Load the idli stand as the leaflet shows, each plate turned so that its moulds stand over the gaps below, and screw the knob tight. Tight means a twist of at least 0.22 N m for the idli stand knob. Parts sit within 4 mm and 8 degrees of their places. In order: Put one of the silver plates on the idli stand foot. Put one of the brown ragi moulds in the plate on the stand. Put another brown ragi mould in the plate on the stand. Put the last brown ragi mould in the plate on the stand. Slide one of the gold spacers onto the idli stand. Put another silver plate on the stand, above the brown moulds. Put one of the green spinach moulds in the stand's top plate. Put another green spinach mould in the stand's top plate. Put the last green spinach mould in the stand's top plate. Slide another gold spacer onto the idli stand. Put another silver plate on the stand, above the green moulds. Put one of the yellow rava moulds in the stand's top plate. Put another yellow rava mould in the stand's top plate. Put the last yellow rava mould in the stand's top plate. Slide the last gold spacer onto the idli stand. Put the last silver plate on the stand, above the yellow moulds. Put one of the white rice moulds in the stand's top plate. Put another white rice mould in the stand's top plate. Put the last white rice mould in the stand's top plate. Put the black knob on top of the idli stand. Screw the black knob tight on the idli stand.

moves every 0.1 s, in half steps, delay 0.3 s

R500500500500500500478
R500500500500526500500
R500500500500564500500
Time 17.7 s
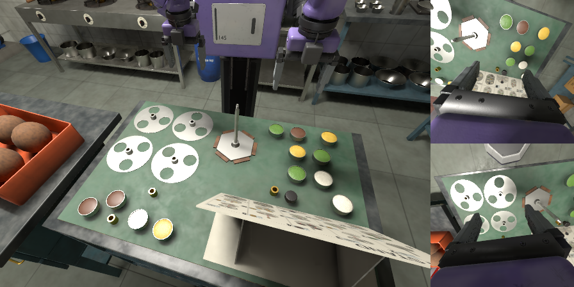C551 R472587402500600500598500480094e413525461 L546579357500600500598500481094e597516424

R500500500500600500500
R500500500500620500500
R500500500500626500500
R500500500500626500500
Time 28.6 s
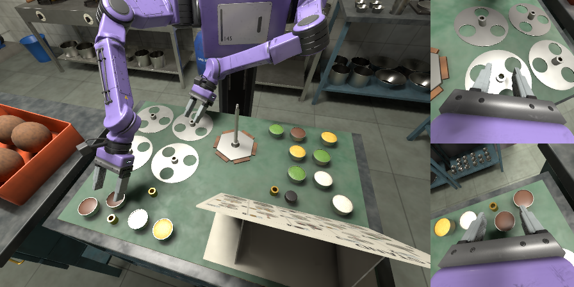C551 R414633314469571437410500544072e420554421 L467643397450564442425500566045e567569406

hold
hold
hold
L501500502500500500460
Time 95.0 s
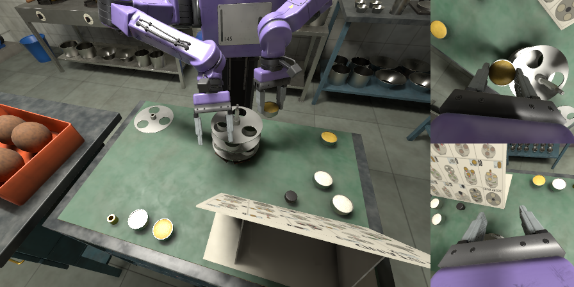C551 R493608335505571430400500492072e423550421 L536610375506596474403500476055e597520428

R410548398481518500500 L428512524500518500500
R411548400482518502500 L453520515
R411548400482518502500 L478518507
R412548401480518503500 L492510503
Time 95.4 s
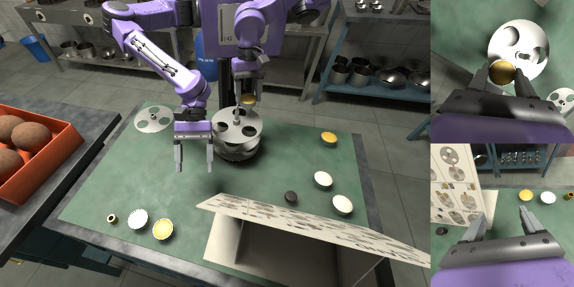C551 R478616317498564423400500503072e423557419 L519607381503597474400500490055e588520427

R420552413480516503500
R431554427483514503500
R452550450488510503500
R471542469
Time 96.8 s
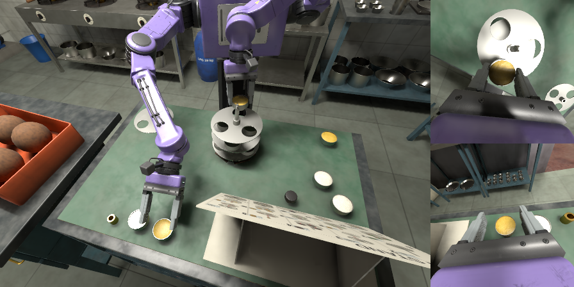C551 R455633291483550415402500520072e435577411 L514610382502597474400500493055e584521425

R500560500499498498500 L500546500500502500500
R498544501 L500534500
R500526500 L500522500
R500512500500500500500 L501510502
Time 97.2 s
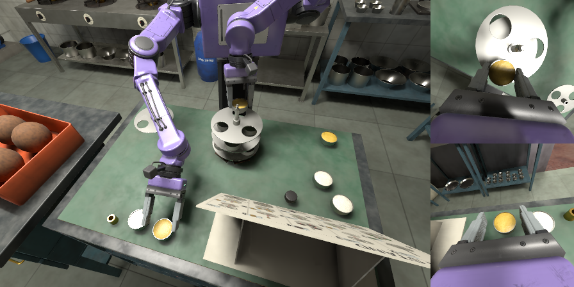C551 R456639291483550415402500520072e437580410 L514614382502597474400500493055e583522424

hold
hold
hold
R499500503500500500460 L500502500500500500517
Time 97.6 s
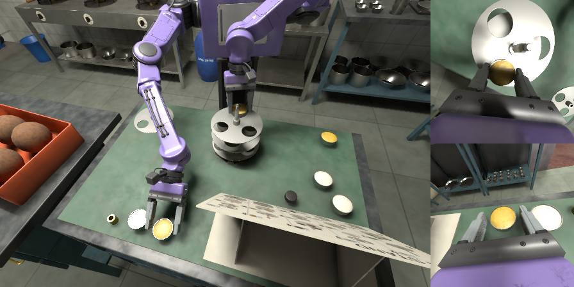C551 R456645291484550415402500519072e439584410 L514619382502597474400500494055e581524423

R501500502500500500460
R500500500500500500460
R500498500500500500490
R500496500500500500490 L501496502
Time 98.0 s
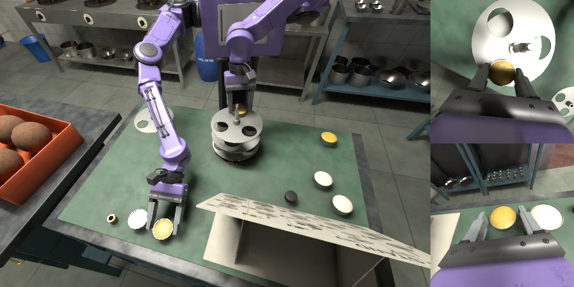C551 R456645291484550415402500519054e439584410 L514619382501596474400500494059e581524423

R502484503500498500490 L503482501
R505470508500496500500 L507466500
R516452518500486500500 L528448496503500501500
R527440532500474500500 L553438495507500500500
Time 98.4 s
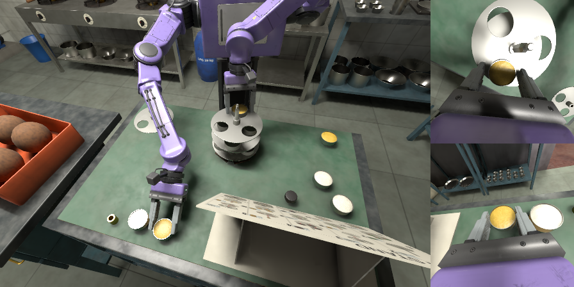C551 R456645291484550415402500519054e439584410 L514619382501596474400500494072e581524423

R542434552500464500500 L588444490512500500500e597494512
R554434568500456500500 L616462486517500501500
R563434578500454500500 L634488485519500500500
R565436582500452500500 L640510483522500501500
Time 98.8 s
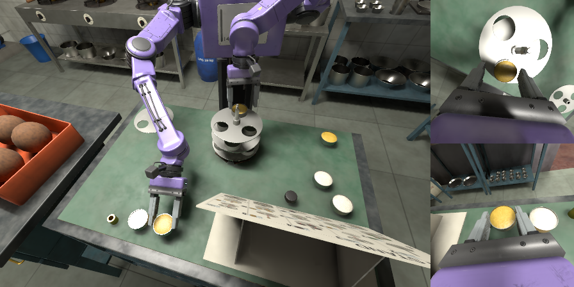C551 R457639293489550414401500513054e433579412 L518612381501597475400500494072e587521425

R565436585500452500500 L636532483521500499500
R563436586502452499500 L633548483521500499500
R560436588502452499500 L630556482521500499500e589554506
R554434591502452499500 L632558481519500500500
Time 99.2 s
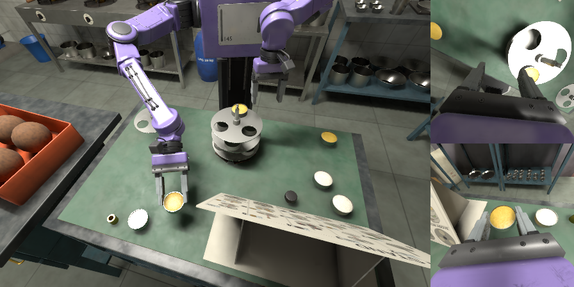C551 R466628305510550414401500488054e419570419 L538608379500599484400499494072e606523427

R548432592500452500500 L633556478514500500500
R548432595500452500500 L632554477509500499500
R549436597500452500500 L627552477
R545442595500454500500 L624552476
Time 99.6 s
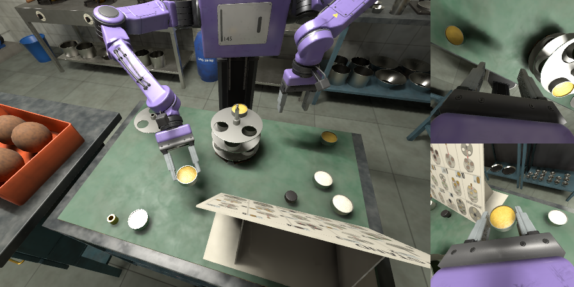C551 R476617320533550420407500462054e411561428 L560616377499600496400499494072e621532429

R543456596500456500500 L614554478e555548524
R547472598500458500500 L600556480
R557488603502456499500 L573552485
R563500605502454499500 L546544490
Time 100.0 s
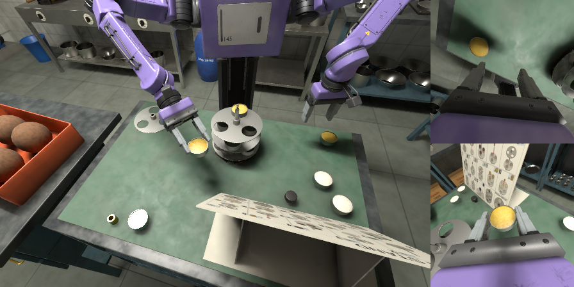C551 R484607336554550432422500438054e411542436 L582625373499600500400499494072e633540433

R558510593502456499500 L520528494
R550518580501460502500
R538524557501470502500
R524526539500482500500
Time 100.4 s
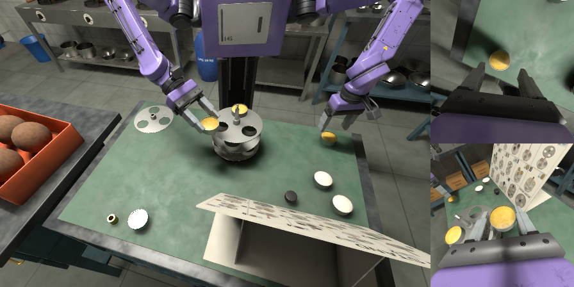C551 R492603353569549447439500421054e419527441 L596634371499600500400499494072e639546436

R513520520
hold
R499502503500498500500
R500500500
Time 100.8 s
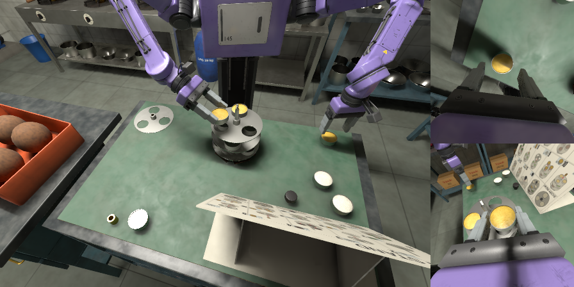C551 R499606364577550461455500411054e421526440 L597636371500600500400500494072e639547435

hold
hold
hold
R498518501
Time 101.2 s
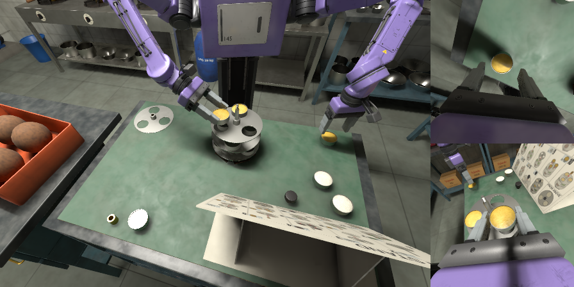C551 R499608365578550462456500410054e420527440 L597636371500600500400500494072e639547435

R498536501
R500548500
R499546498
R497536499
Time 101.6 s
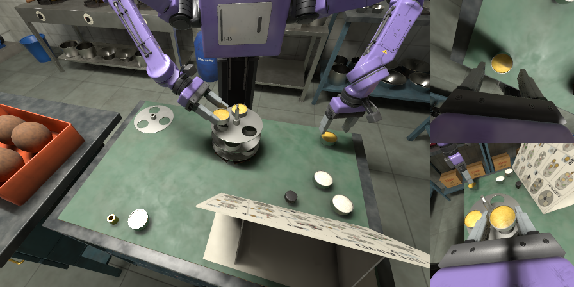C551 R499608365578550462456500410054e420527439 L597636371500600500400500494072e639547435

R498524501
hold
R501504502500500500518
hold
